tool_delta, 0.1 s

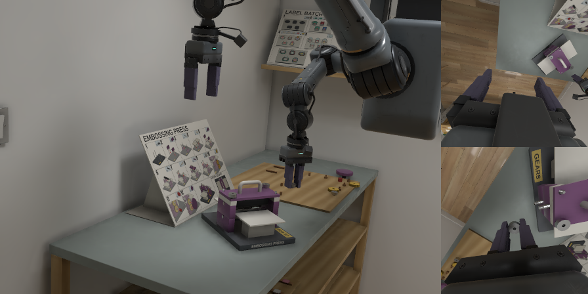R 270 472 1579, 0 100 0, -92 0 -40, 23. L -34 159 1237, 0 100 0, 47 0 88, 94. Base. Camera 1459, 2 23 97, 100 -8 0

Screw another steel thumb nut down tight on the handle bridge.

R526546482500500476477 L500500500500500500500 B500500500
